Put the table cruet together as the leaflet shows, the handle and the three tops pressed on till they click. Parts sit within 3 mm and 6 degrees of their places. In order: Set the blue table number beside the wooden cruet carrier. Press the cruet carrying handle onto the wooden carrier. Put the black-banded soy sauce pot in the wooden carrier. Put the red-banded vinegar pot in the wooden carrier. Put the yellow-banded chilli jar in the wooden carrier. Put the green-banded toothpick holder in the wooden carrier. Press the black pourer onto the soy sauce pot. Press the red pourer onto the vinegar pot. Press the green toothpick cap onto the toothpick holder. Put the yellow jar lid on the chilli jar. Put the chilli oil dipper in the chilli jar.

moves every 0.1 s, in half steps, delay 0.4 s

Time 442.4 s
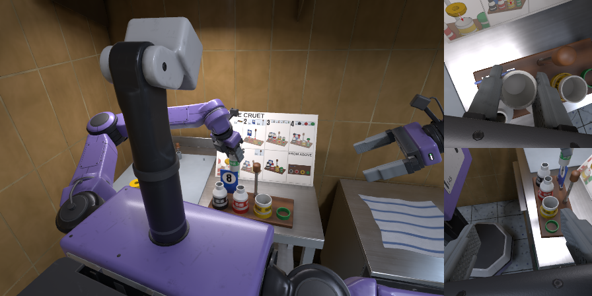C529 R579578370419553525523489597094e605593287 L513614432531589533573500431037e415575420

L612550434500520497500
L595578447500520497500
L568598463500518497500
L542602477500516497500
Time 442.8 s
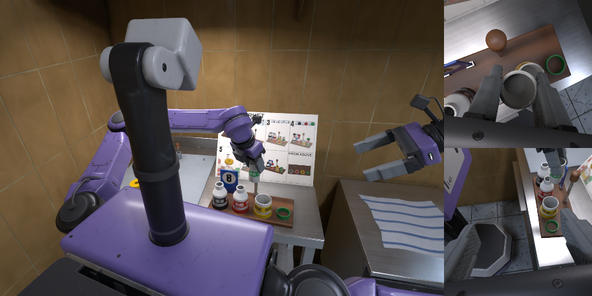C529 R579578370419553525523489597094e605593287 L531614417533590530566501425037e434573418

L521586488501512498500
L509564494500508500500
L501538498500504500500
L500518500
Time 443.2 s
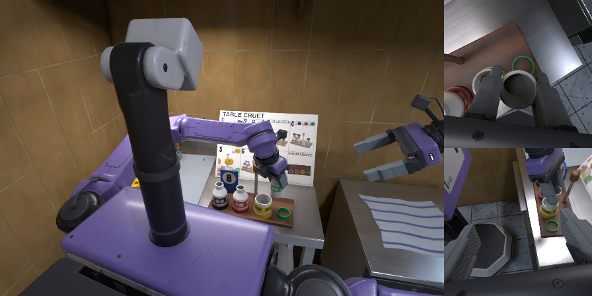C529 R579578370419553525523489597094e605593287 L546626408536589526558500419037e446580417

hold
hold
hold
L511506508
